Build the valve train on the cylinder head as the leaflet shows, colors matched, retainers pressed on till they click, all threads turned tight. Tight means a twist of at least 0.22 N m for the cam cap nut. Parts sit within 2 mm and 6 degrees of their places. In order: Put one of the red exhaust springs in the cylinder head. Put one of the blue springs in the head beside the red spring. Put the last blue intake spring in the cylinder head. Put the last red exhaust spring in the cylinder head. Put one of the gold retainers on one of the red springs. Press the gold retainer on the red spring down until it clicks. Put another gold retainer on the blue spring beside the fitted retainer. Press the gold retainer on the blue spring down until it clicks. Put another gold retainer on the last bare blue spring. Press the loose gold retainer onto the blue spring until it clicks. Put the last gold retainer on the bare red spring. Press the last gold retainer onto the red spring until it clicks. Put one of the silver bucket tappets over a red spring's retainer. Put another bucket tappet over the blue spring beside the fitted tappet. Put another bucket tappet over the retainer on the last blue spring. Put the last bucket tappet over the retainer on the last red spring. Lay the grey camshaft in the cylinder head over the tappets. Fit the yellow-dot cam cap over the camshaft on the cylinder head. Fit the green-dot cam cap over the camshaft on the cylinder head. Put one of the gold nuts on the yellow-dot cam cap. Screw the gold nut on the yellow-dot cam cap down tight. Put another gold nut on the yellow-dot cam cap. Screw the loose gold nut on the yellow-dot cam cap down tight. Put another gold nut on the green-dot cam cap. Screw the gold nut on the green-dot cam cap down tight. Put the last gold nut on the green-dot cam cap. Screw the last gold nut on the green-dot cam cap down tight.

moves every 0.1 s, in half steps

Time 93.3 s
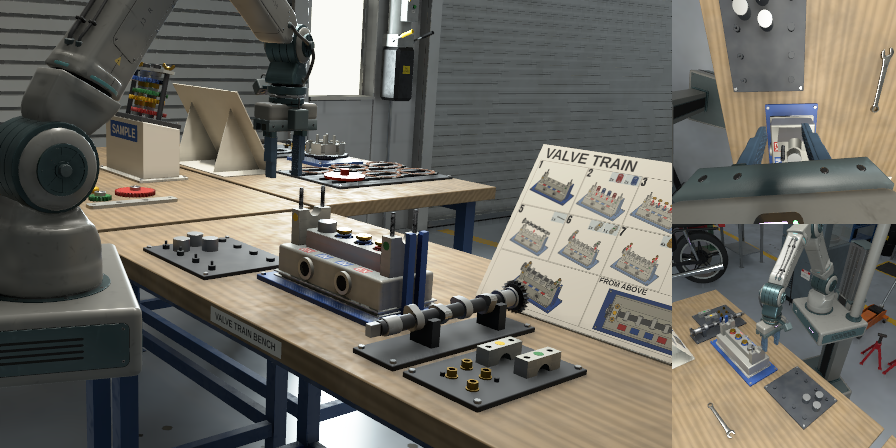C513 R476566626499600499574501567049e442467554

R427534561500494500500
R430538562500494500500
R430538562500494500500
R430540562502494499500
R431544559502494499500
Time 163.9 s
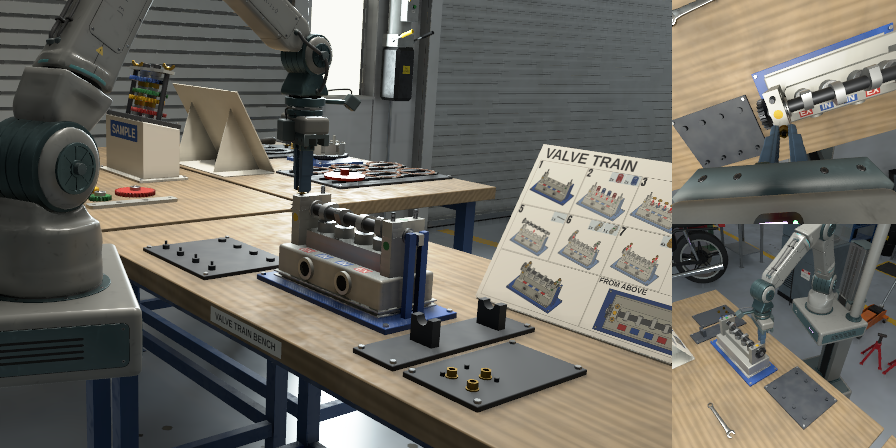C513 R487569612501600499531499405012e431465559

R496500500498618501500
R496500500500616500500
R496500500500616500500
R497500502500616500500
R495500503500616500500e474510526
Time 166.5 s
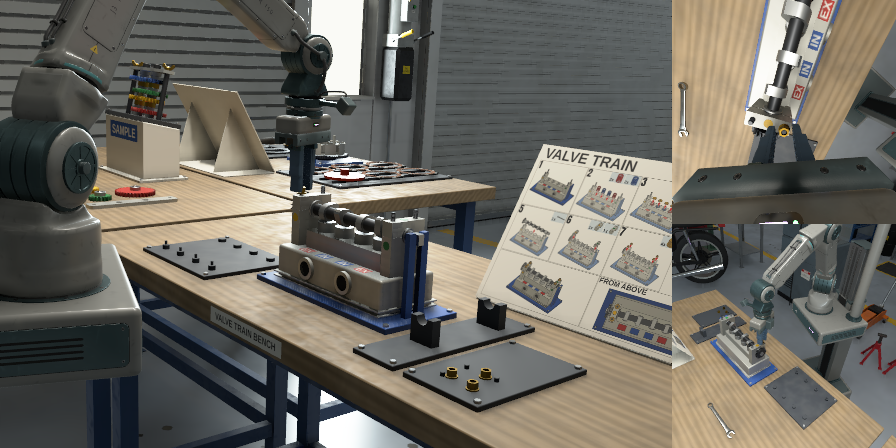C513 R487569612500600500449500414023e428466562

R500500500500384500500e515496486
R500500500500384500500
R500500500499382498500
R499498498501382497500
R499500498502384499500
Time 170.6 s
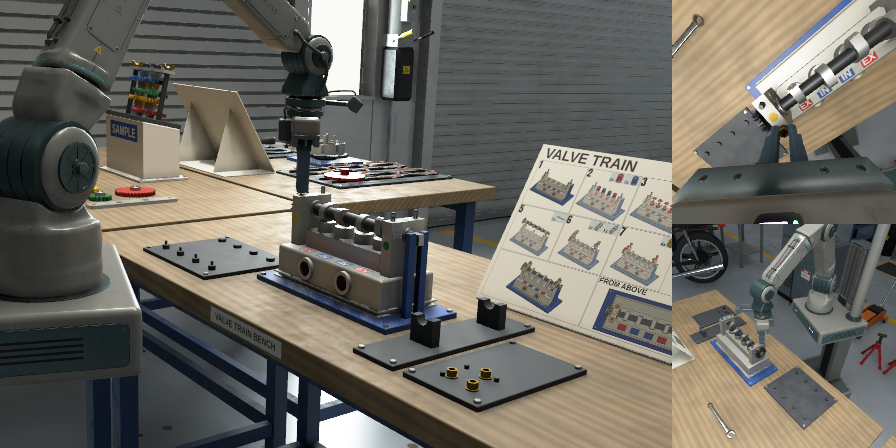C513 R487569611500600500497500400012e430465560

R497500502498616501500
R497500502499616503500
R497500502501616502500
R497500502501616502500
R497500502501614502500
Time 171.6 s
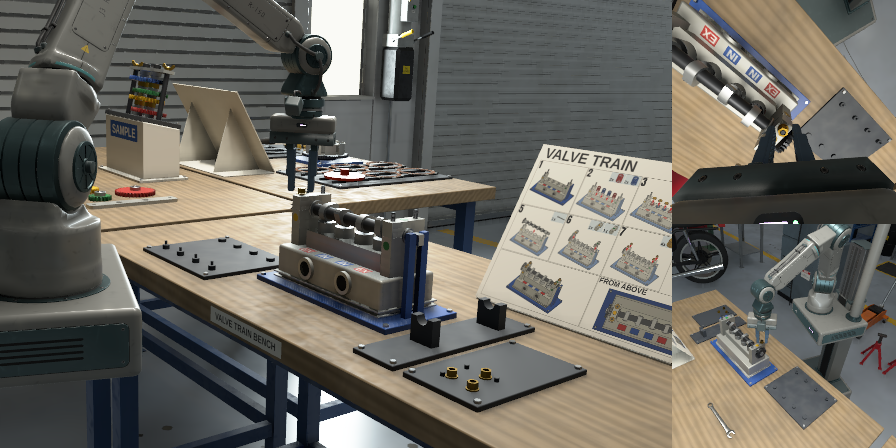C513 R486569612500600499400500510023e420469570

R500500500500502500500
hold
R503500498
R502500499
hold
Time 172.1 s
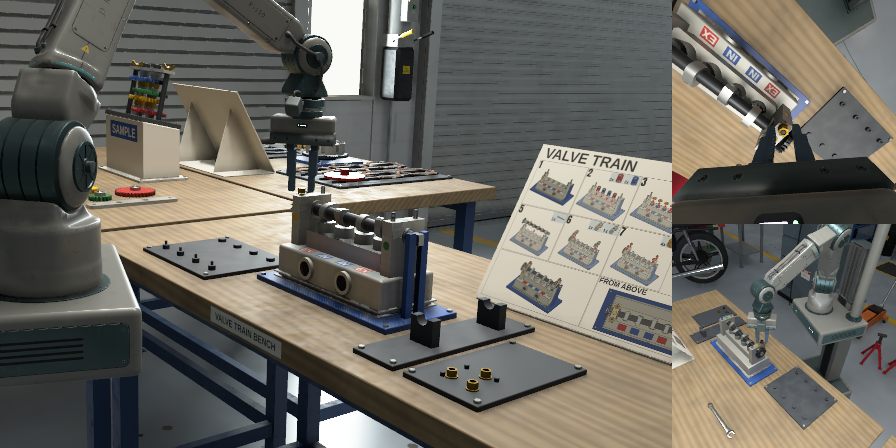C513 R486569612500600500401500510023e420469570

R500500500500492500500
R500500500500452500500
R500500500502408499500
R501498497502386499500
R499498498500382500500
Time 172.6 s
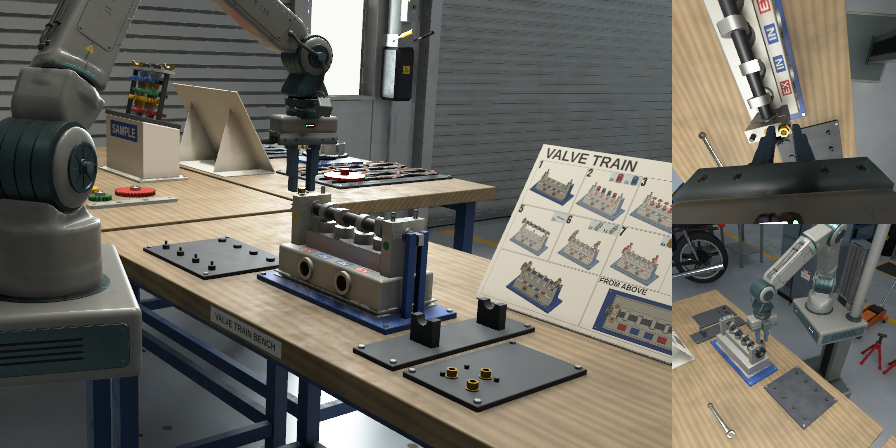C513 R487569611500600500417500444023e424467566

R500500500500382500500
R500500500502384499500
R500498500501384497500
R500500500501382497500
R500500500500382500500
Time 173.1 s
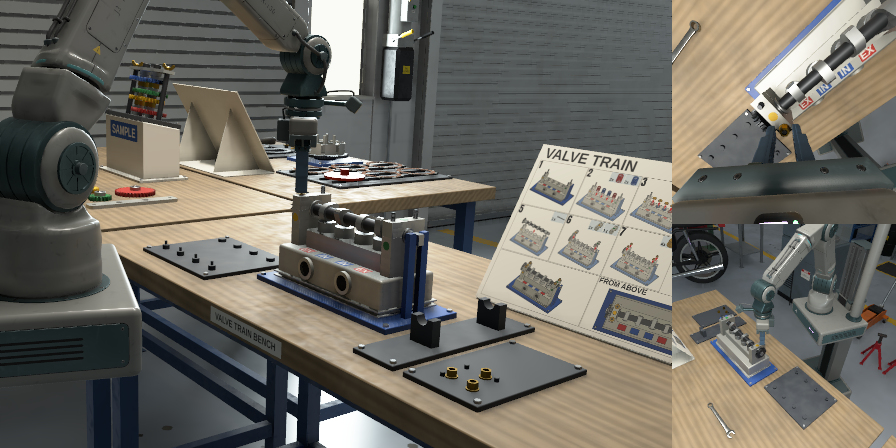C513 R486569612500600500514500401023e430465560

R500500500500384500500
R500500500500384500500
R500500500499384498500
R500500500501384497500e513498487
R499500498502382499500
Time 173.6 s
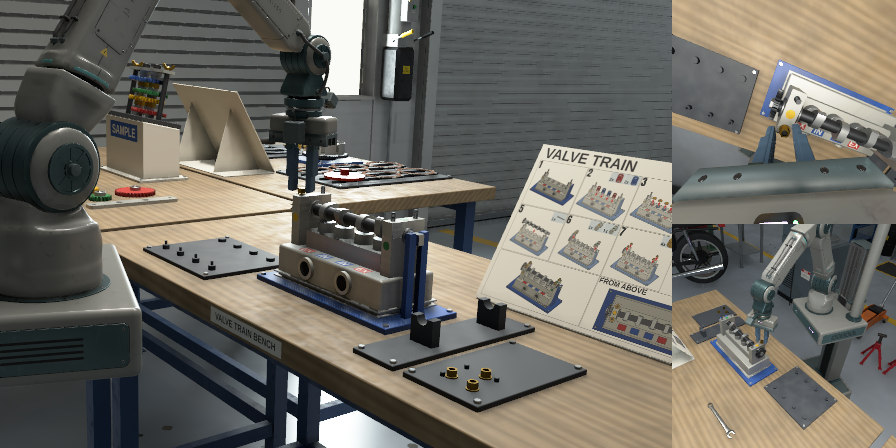C513 R486569612501600500595499468023e435465555

R499500498500382500500
R502500499500384500500
R500500500500384500500
R500500500499382498500
R500500500501382497500
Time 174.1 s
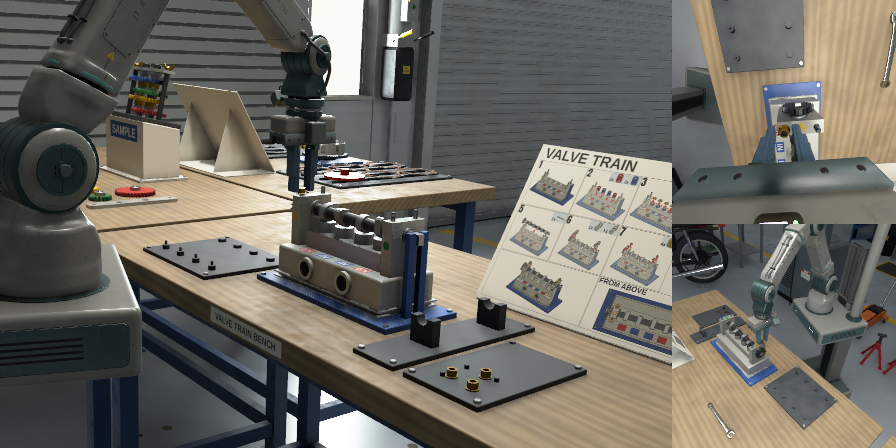C513 R487569612500600500571500571023e441465551

R500500500502384499500
R501500497500384500500
R501500497500386500500
R500498500500402500500
R500500500500422500500e510502493
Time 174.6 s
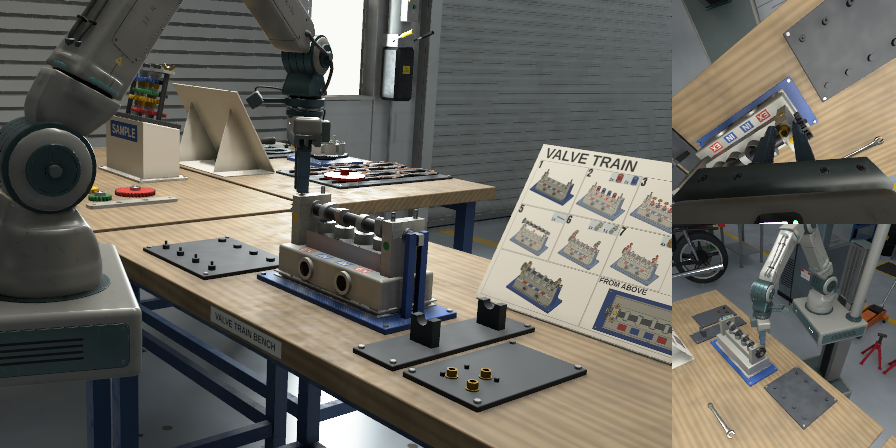C513 R487569612500600500485500599023e447466546

R500500500500448500500
R500500500500472500477
R502500499500488500500
hold
R500500500
hold
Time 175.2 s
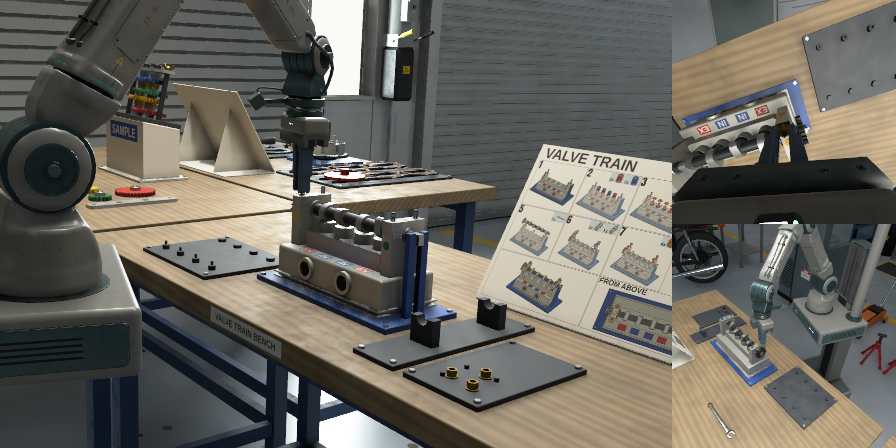C513 R487569612500600500459500591012e448466545

hold
R500500500500550500500
R500500500500600500500
R500500500500616500500
R500500500500616500500
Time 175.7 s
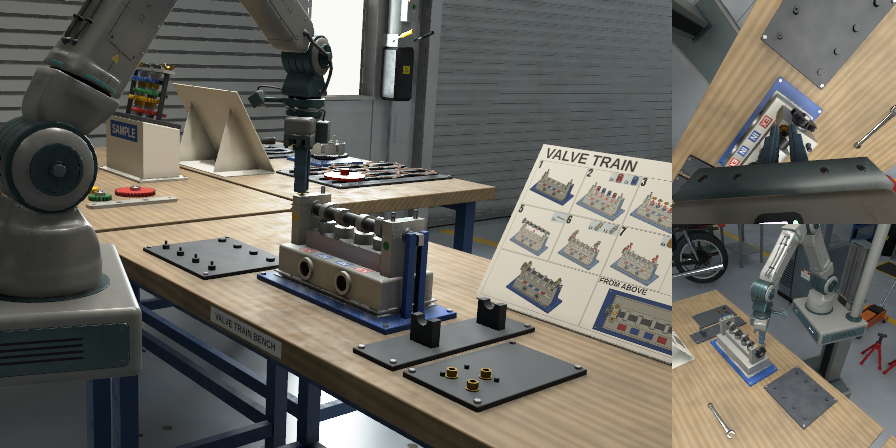C513 R487569612500600500517500599012e445465548

R500500500500616500500
R500500500500616500500
R500500500498618501500
R500500500499618503500
R500500500501616502500
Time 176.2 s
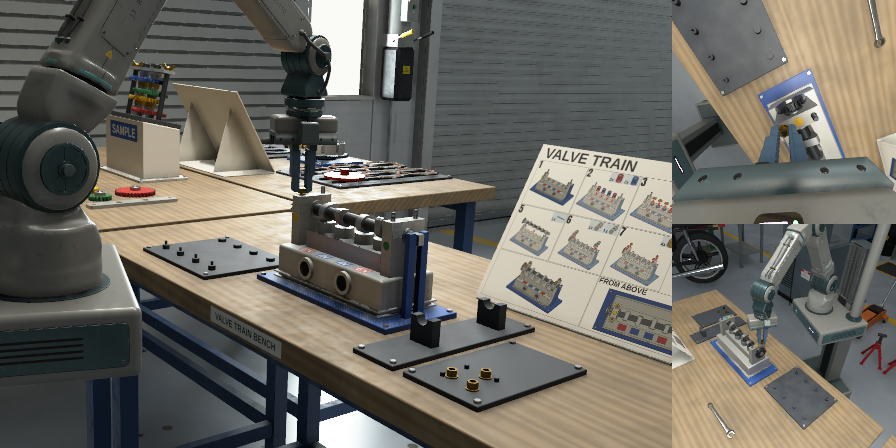C513 R487569612500600500596500529012e439465552

R499500498500616500500
R499500498499618503500e475502521
R497500499499618503500
R497500499498616501500
R497500499499616503500
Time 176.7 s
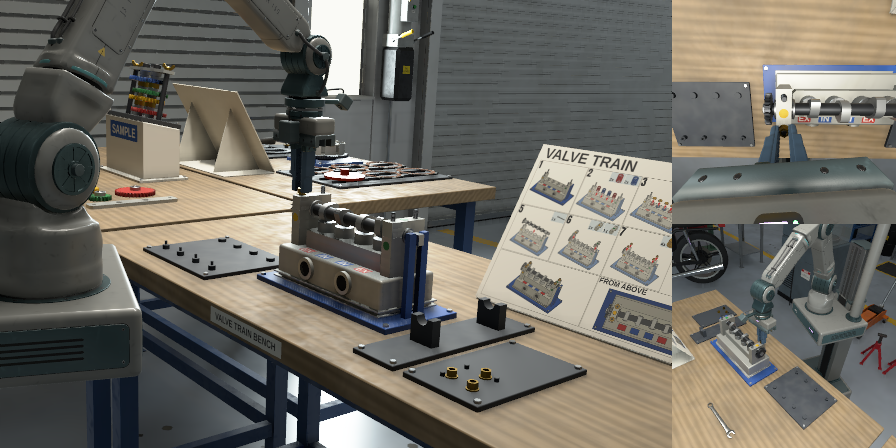C513 R487569612501600500560500420012e433465557

R497500499499618503500
R497500499499618503500
R498500501501616502500
R498500501498616501500
R497500502499616503500e476508525
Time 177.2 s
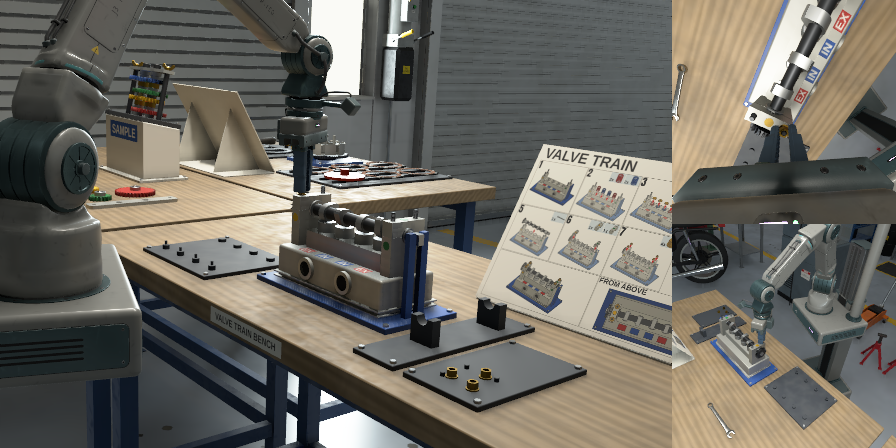C513 R487569611500600499455499411012e428466562

R497500502501616502500
R497500502500616500500
R497500502501614502500
R497500502501598502500
R498500504499578503500
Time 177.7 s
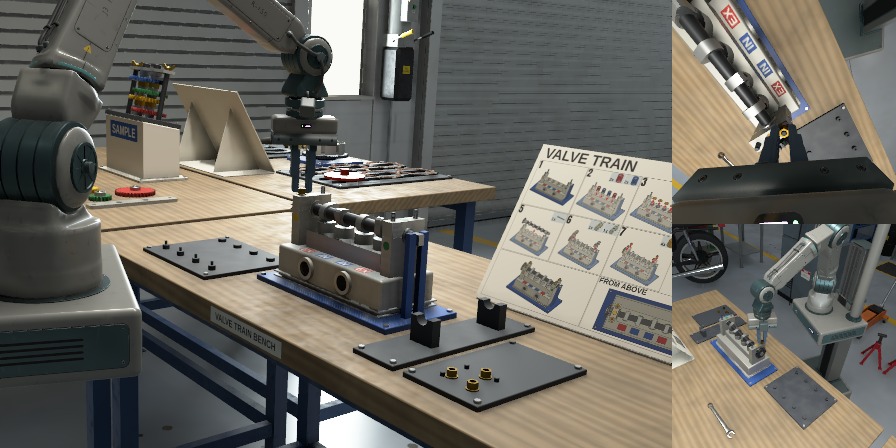C513 R487569611500600500400500491012e422468568

R498500504499552503500
R498500504500528500511
R499500503500512500500
R500502500
hold
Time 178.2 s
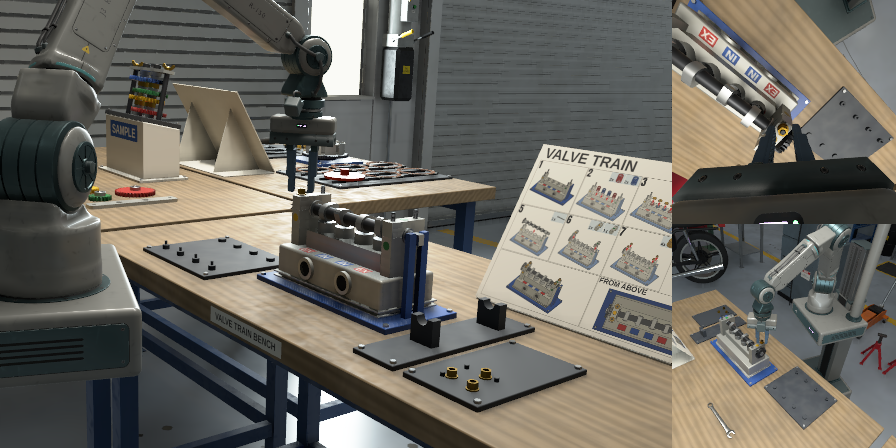C513 R486570612500600499401500511023e420469570

hold
hold
R502498499502450499500
R502498499502402499500
R501500497500384500500
R500500500500382500500
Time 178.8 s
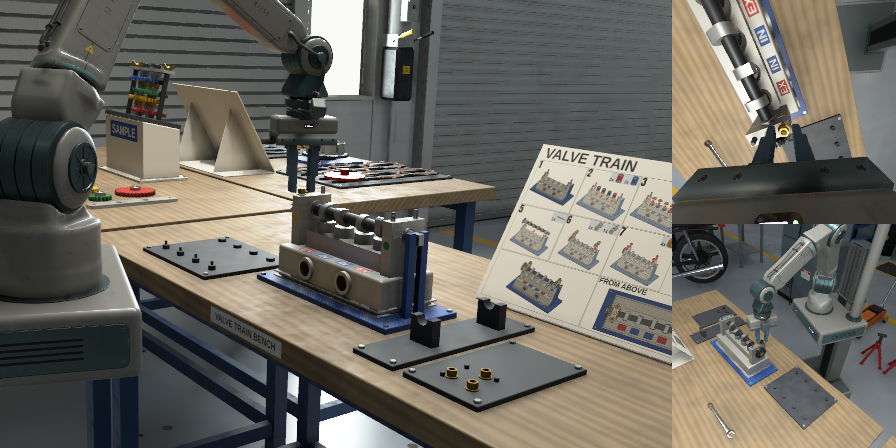C513 R486570611500600500411500454023e424468566

R500500500502384499500
R501498497502384499500e515492483
R501498497501382497500
R498500501499382498500
R500500500500384500500
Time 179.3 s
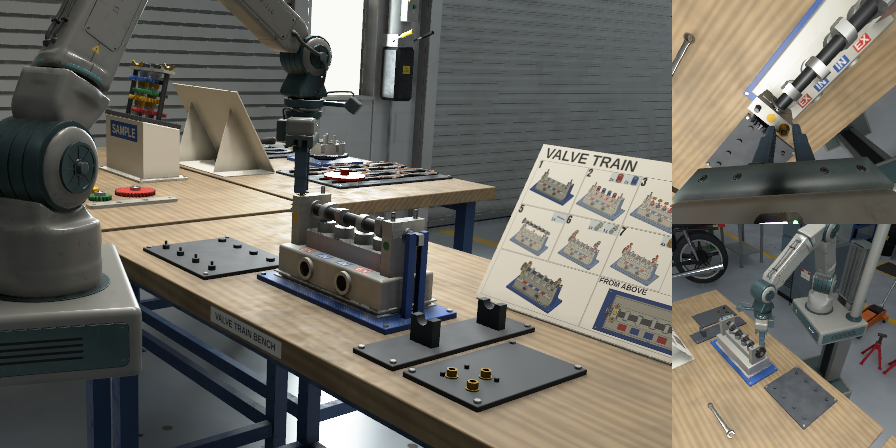C513 R486569612500600500502500400023e429466561

R500500500500384500500
R500500500502382499500
R500500500502382499500
R500500500499384498500
R500500500499384498500
